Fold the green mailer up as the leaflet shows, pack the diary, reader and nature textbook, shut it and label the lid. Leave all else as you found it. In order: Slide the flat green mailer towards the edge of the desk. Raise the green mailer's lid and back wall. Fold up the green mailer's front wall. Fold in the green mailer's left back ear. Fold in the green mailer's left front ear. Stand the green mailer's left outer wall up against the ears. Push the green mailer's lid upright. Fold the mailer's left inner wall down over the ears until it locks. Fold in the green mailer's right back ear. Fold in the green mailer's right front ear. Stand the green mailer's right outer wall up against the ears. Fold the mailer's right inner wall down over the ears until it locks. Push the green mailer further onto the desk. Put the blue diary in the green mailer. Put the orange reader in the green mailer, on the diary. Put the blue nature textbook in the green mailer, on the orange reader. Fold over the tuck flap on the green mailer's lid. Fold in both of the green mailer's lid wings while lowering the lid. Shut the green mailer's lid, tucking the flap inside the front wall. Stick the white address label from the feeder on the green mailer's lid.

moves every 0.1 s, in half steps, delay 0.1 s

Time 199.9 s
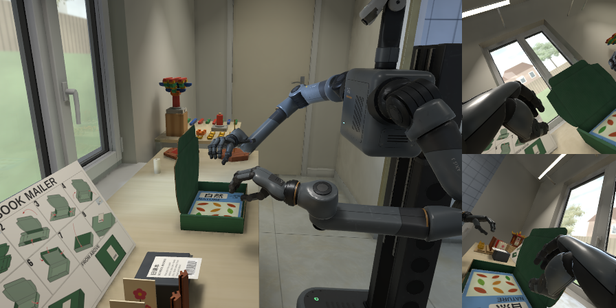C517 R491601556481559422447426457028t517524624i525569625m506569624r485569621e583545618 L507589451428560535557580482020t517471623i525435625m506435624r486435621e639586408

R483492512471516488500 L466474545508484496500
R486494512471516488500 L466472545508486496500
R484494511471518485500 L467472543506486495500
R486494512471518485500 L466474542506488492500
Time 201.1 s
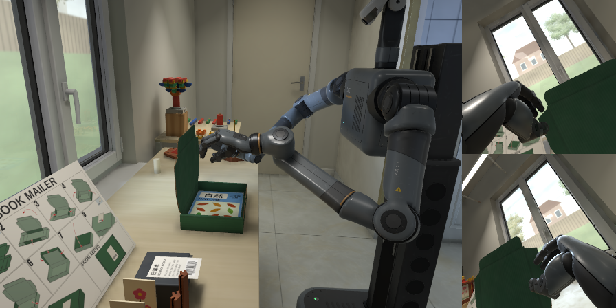C517 R480595563457510410423444530028t517524624i525569625m506569624r485569621e588556616 L484572480433571524573568503020t517471623i525435625m506435624r486435621e592593413

R486494509470518487500 L465470543497498488500
R486494509471516488500 L465472543494498488500
R486492509472516487500 L465472543492500487500
R486492509472518487500e507504500 L465472543490500487500
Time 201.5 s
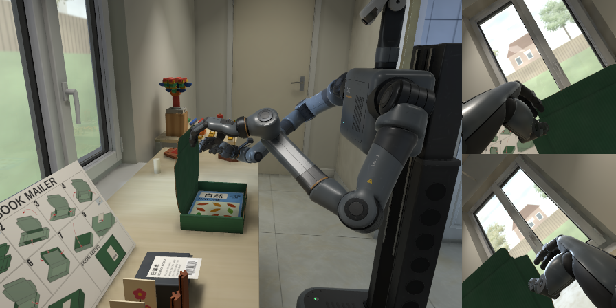C517 R476593565448497415423459549028t517524624i525569625m506569624r485569621e590559616 L477567488439577520579561502020t517471623i525435625m506435624r486435621e579591419

R487492508472518487500 L465470543488500489500
R486492509471518485500 L465470546488500489500e429460541
R486492509471516485500 L466472545487500488500
R487490508472516487500 L468474539486500489500
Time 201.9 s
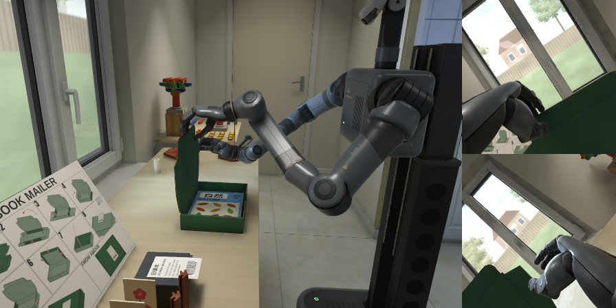C517 R473591567436486425428480566028t517524624i525569625m506569624r485569621e591561615 L469561498447584513584554497020t517471623i525435625m506435624r486435621e563583429

R487492508472516487500 L473478532488502493500
R488494506477514488500 L478482529489502494500
R492494504483510492500 L483484522492500494500
R496496502491506496500 L490490513
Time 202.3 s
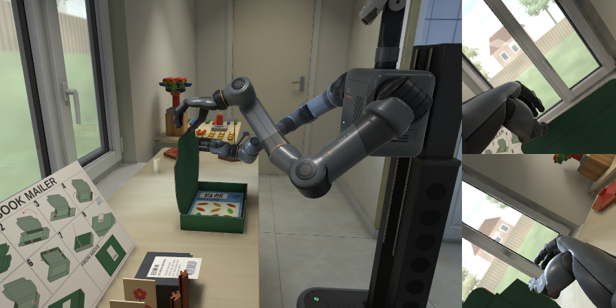C517 R470589569426479436435500576028t517524624i525569625m506569624r485569621e592562615 L463557505453588505588548491020t517471623i525435625m506435624r486435621e552575437

hold
L500500500
hold
L500502500
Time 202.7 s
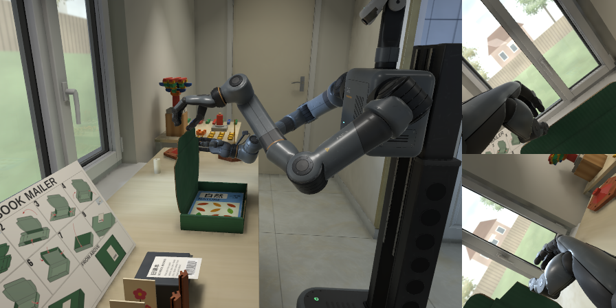C517 R469589569425478438436503577028t517524624i525569625m506569624r485569621e591562615 L462556506453588504588547491020t517471623i525435625m506435624r486435621e550573439

L500510500
L502520501
L503536500
L501546498
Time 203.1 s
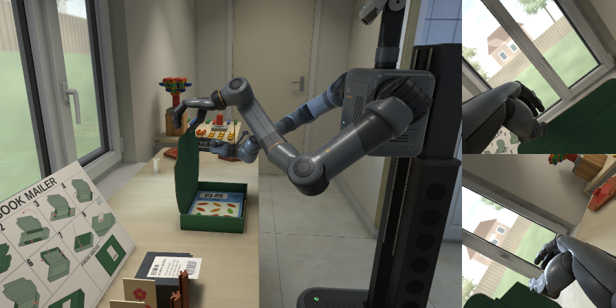C517 R469589569425478438436503577028t517524624i525569625m506569624r485569621e591562615 L463559506453588504588547491020t517471623i525435625m506435624r486435621e551574439

L501540498
L500530500
L500516500
hold
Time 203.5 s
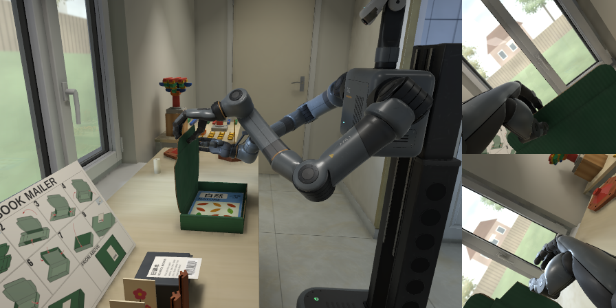C517 R469589569425478438436503577028t517524624i525569625m506569624r485569621e591562615 L463567506453588504588547491020t517471623i525435625m506435624r486435621e555578437

hold
Lt500496500i500504500m500505500r500504500
hold
L502500501t500496500i500505500m500505500r500504500
Lt500496500i500505500m500505500r500505500
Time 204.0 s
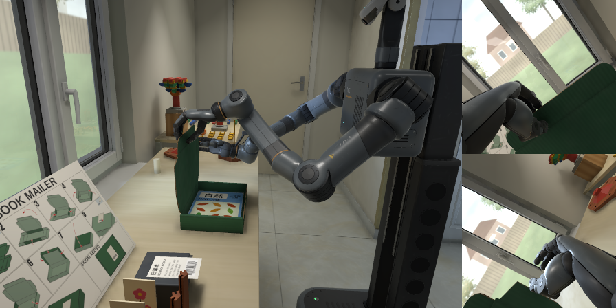C517 R469589569425478438436503577028t517524624i525569625m506569624r485569621e591562615 L463567506453588504588547491013t517468623i525438625m506439625r486438621e555578437

Lt500496500i500505500m500505500
Lt500496500i500505500m500505500r500505500
Lt500496500i500505500m500505500r500505500
Lt500498500i500505500m500505500r500505500
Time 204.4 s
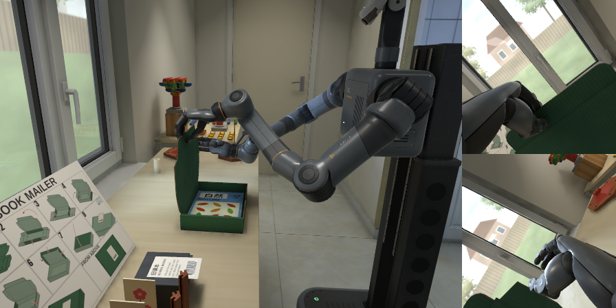C517 R469589569425478438436503577028t517524624i525569625m506569624r485569621e591562615 L463567506453588504588547491004t517464624i524444625m506444625r487443621e555578437

Lt500497499i500502499m500501499r500501500
Lt501489496i500505497m500501498r500502499
Lt502482493i499507496m500502497r500503499
Lt502482493i499508497m500504498
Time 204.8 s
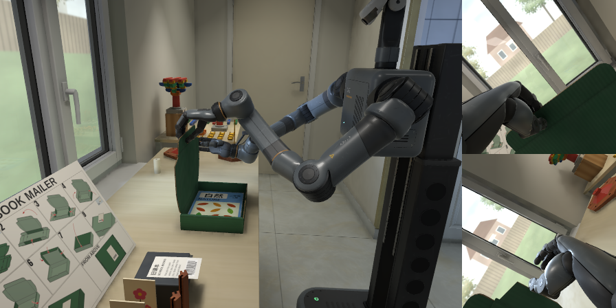C517 R469589569425478438436503577028t517524624i525569625m506569624r485569621e591562615 L463567506453588504588547491001t517463623i524446624m506446624r487445621e555578437

hold
Lt502484494m500505498r500504498
hold
hold
hold
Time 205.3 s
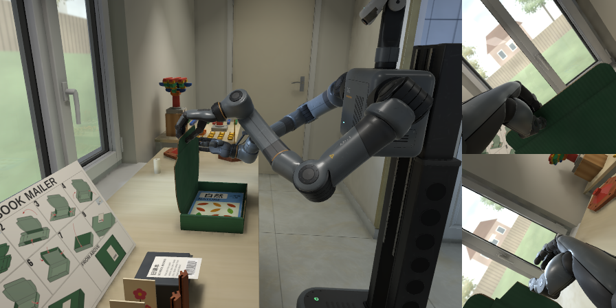C517 R469589569425478438436503577028t517524624i525569625m506569624r485569621e591562615 L463568506454588504588547491000t517462623i524446624m506446624r487445621e555578437

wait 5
L503500500500500510500
L506500499502500521500
L510502497503500530500
L510504497503500535500e530522470
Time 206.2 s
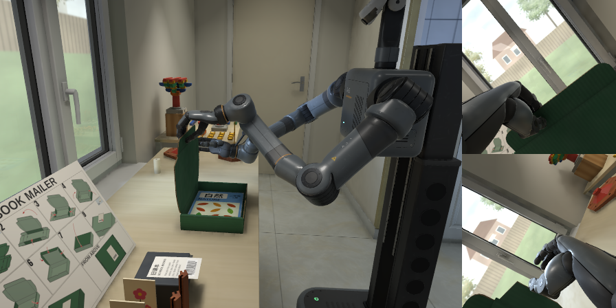C517 R469589569425478438436503577028t517524624i525569625m506569624r485569621e591562615 L464568506442582505581558491000t517463623i524446624m506446624r487445621e558581434

L510504497504500538500e530520470
L510506497504500541500e531520476
L511508498504498541500e531520479
L514508498503500540500t503483494i499510496m500503498
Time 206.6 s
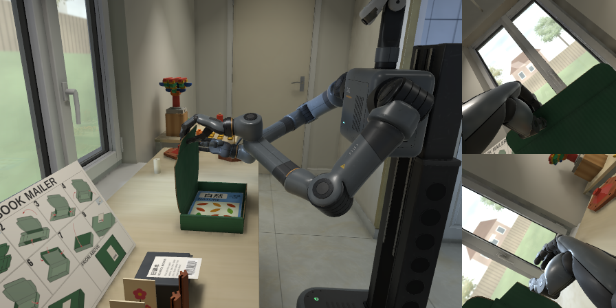C517 R469589569425478438436503577028t517524624i525569625m506569624r485569621e591562615 L465568506422562507561579494002t517463623i524444625m506446624r487444621e565585429

L511510498503500540500
L511512498505500539500
L511516498505500539500
L508518499503500540500
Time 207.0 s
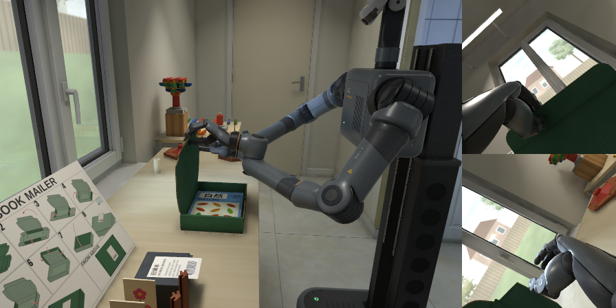C517 R469589569425478438436503577028t517524624i525569625m506569624r485569621e591562615 L468569505409540509540592496002t517463623i524443625m506445624r487444622e568587426

L508522499503500540500
L508526499505500539500
L506532499505500536500
L503536500503500532500t503486495m500506498r500506497
